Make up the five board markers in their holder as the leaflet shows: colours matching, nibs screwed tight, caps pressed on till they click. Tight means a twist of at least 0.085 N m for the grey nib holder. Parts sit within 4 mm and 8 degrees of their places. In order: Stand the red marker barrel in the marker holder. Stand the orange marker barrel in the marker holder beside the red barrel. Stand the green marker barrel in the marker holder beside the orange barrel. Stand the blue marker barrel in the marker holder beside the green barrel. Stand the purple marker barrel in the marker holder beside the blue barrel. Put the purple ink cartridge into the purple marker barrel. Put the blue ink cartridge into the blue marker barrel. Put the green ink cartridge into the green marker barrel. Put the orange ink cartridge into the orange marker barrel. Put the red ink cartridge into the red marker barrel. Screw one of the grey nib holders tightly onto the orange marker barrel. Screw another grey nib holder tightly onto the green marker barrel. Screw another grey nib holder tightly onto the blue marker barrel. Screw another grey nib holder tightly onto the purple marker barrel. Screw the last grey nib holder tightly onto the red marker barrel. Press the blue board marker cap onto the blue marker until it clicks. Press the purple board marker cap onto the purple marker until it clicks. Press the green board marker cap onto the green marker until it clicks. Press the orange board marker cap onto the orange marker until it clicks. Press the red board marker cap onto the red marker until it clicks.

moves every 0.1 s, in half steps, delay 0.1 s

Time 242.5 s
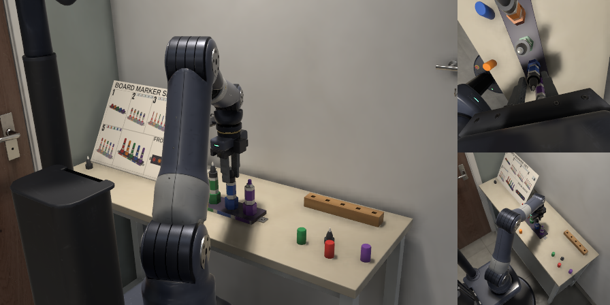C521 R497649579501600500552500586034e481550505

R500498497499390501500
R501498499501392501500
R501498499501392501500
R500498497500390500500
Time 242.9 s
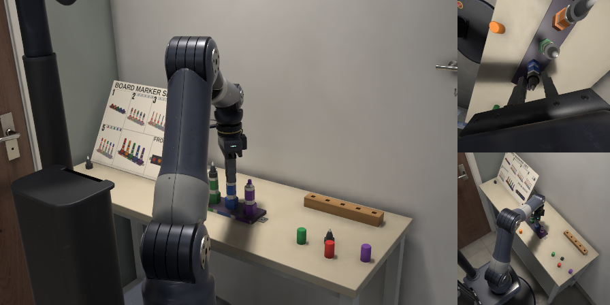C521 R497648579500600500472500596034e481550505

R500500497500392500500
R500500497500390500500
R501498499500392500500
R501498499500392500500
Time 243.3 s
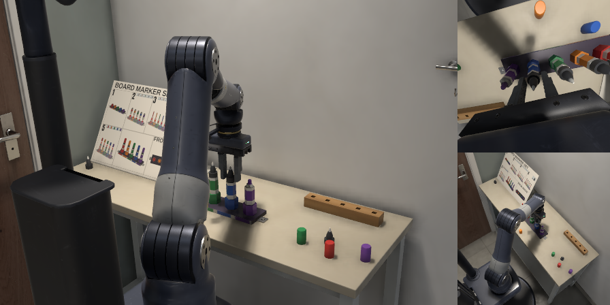C521 R497649579501600500415500553034e480550505

R501498499499390501500
R500498497499392501500
R500498497500392500500
R500498497501390501500
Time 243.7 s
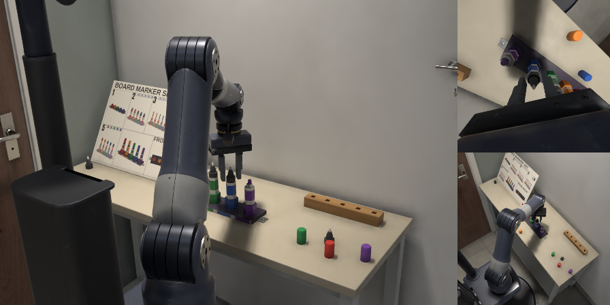C521 R497648579500600500406500465034e481550505

R501498499501390501500
R501500499500392500500
R500500497500400500500
R499498499500436500500
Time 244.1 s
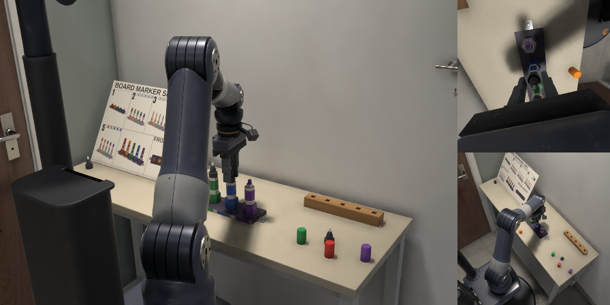C521 R497648579500600500462500408034e481550505

hold
hold
R501500499500500500466
hold
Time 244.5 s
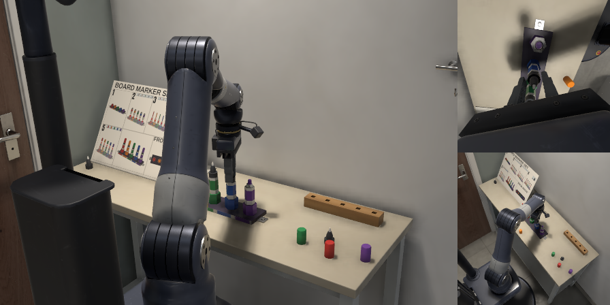C521 R497648579501600500480500402034e480550505

hold
hold
R500498497500508500500
R500498497500546500500
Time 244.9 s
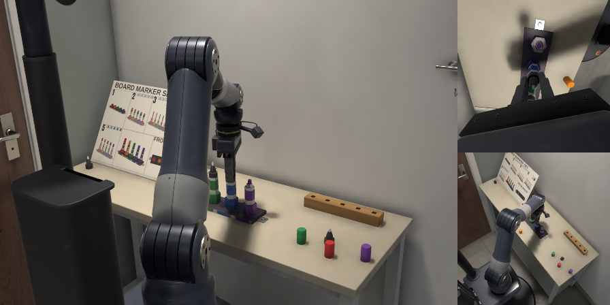C521 R497648579500600500479500402024e481550505

R500498497500586500500
R500498497500606500500
R500498497500608500500
R500498497500608500500
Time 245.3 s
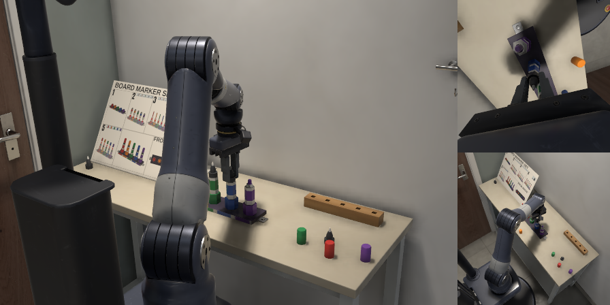C521 R497648579501600500425500433024e480550505

R500498497500610500500
R500500497500608500500
R500500497500608500500
R500500497500610500500
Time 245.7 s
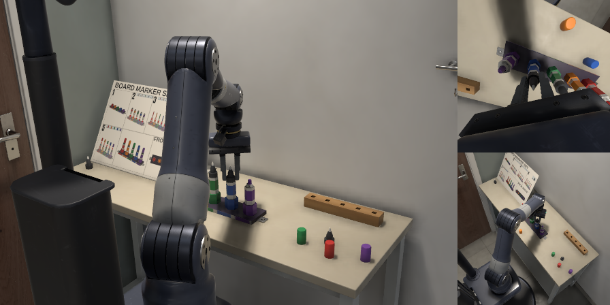C521 R497649579501600500400501510024e480550505

R500498497500608500500
R500498497501608501500
R500500497501608501500
R500500497500608500500
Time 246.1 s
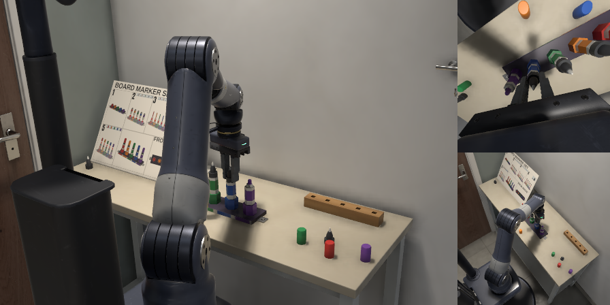C521 R497649579501600500440500580024e480550505

R499498499500608500500
R499498499500610500500
R500500500501610501500
R501500499501608501500
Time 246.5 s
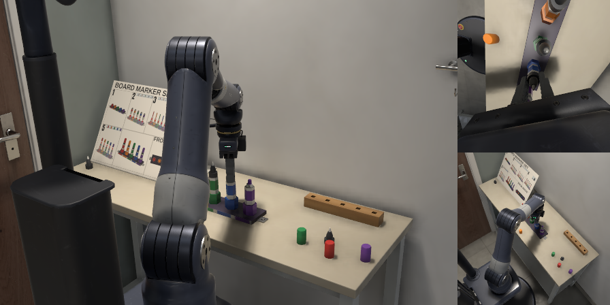C521 R497649579501600500517500599024e480550505

R501500499500602500500
R499500499500564500500
hold
R499498499501504499500
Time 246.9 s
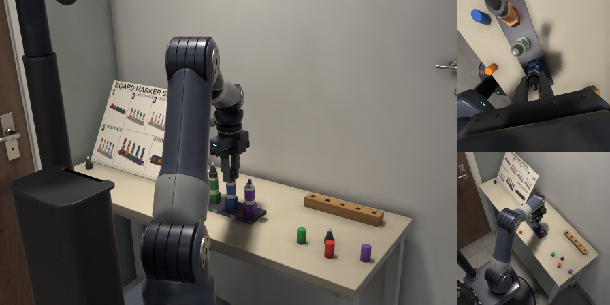C521 R497649579500600500569500573024e481550505

hold
hold
R500498500500530500500
R500498500500556500500
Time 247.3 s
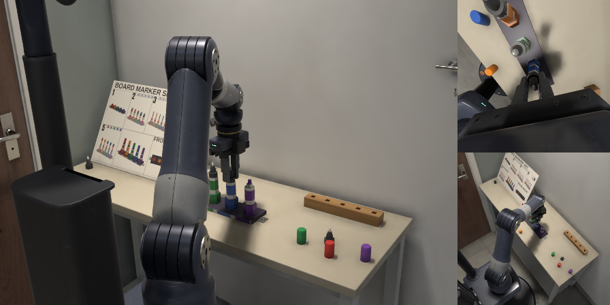C521 R497649579501600500571500570024e480550505

R501498499500544500500
hold
hold
hold
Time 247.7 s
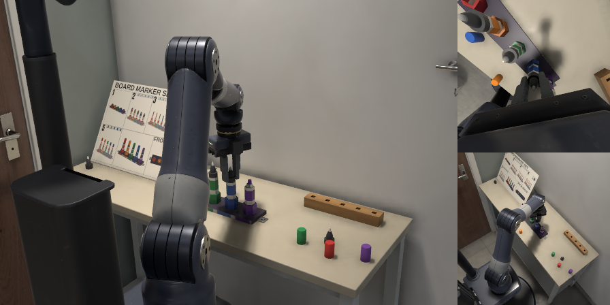C521 R497649579500600500586500550024e481550505

R500500497500532500500
R500500497500558500500
R500498497500542500500
hold
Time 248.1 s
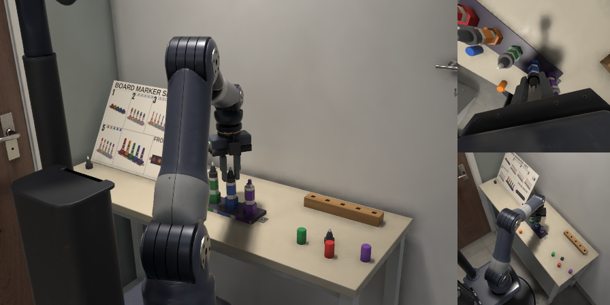C521 R497649579500600500596500528025e481550505

R501498499500504500500
hold
R501498499500502500515
hold
hold
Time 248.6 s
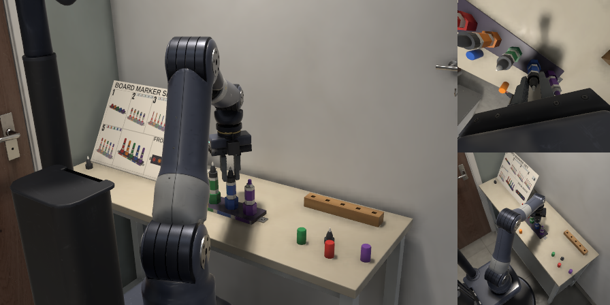C521 R497649579500600500597500525027e481550505

R500500497
hold
hold
hold
R500482497
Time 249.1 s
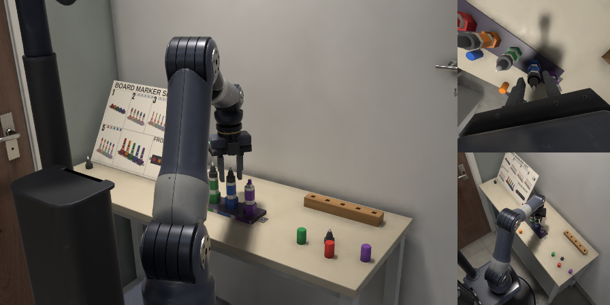C521 R497649579500600499597500525039e481550505

R500464497
R503450497501496501500
R507450493500490500500
R516464485500478500500
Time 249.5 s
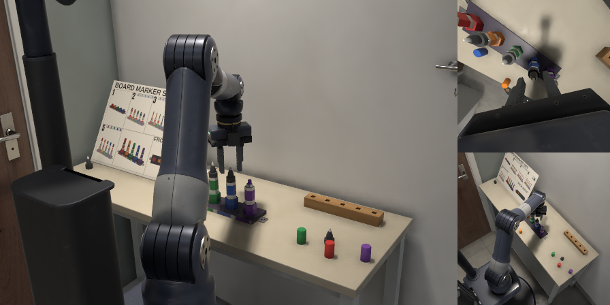C521 R498641579500600500596500527039e480549503

R529484477500462500500
R544502464500438500500
R557512452500418500500
R569516444501404501500
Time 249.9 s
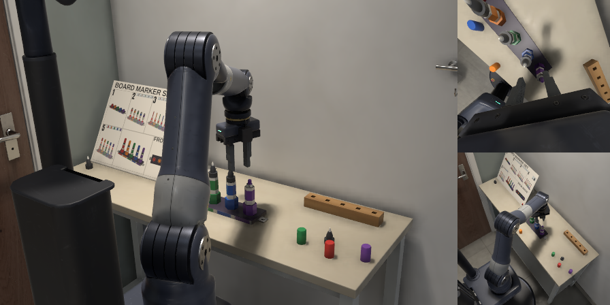C521 R505639573501600500580500560039e481547498

R574518443501398501500
R573518440500392500500
R572518441499392499500
R572518441500394500500
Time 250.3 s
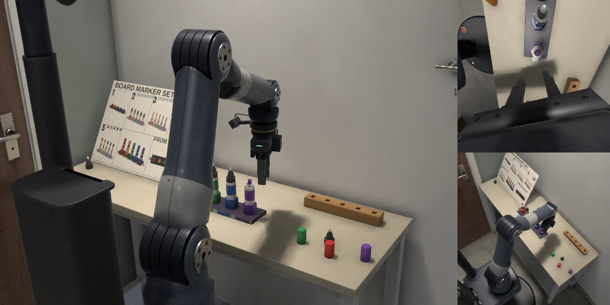C521 R521643560500600500515500599039e486546493

R573520440500392500500
R575518438500392500500
R573518440500392500500
R573518440500392500500
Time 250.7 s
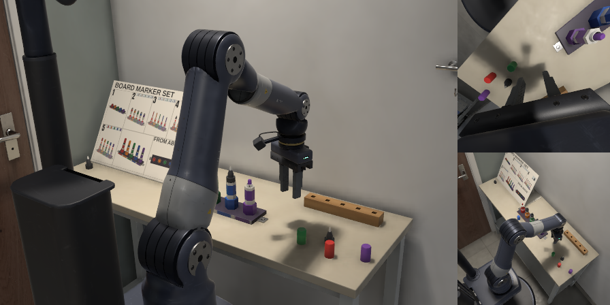C521 R537647547500600500440500580039e491545489

R572520441501392499500
R568518446501400499500
R559516453499414499500
R541514467499438499500
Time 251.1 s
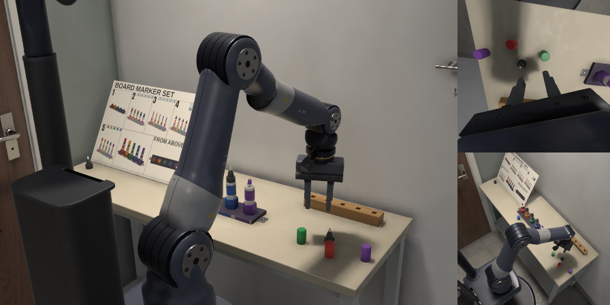C521 R553651535500600501401500515039e498547487

R526518477500460500500
R512524489501480499500
R503526497
R500516500
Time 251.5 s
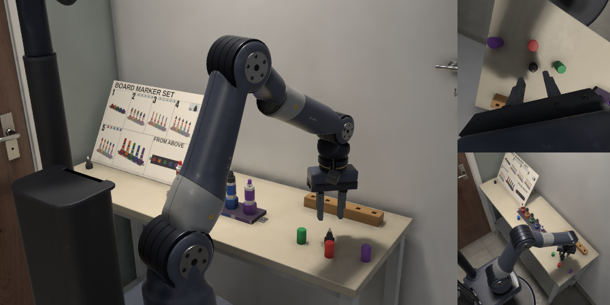C521 R558656531500600501401500489039e503548487

hold
R499500499500500500500
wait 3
R501514499
R501532499
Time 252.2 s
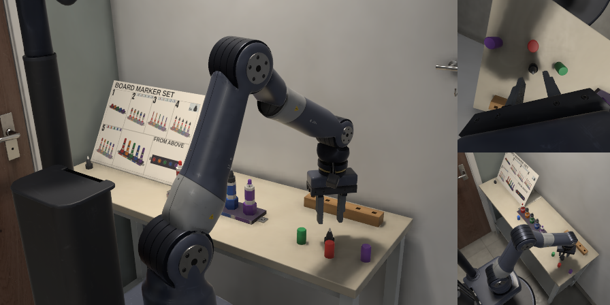C521 R558658531500600500401500489039e504549488

R500548497
R500556497
R500548497
R501534499500500500500
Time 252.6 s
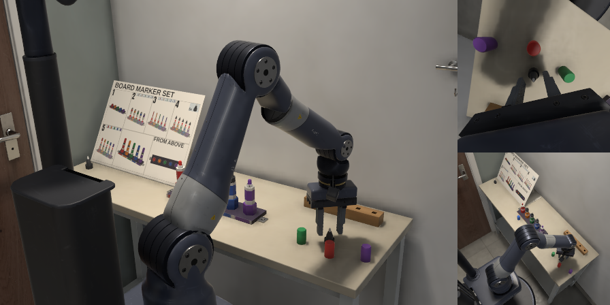C521 R558667531500600500401500489039e508552491

R500518497
hold
hold
R500498500500500500461
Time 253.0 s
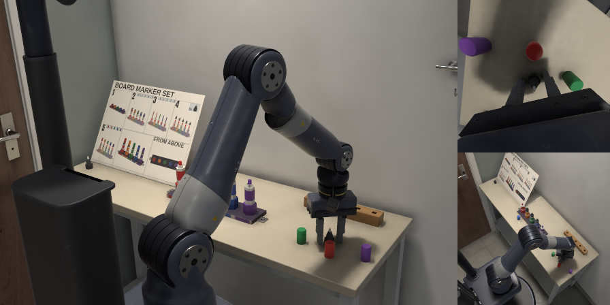C521 R558672531500600500401500489039e510554493

hold
hold
hold
hold
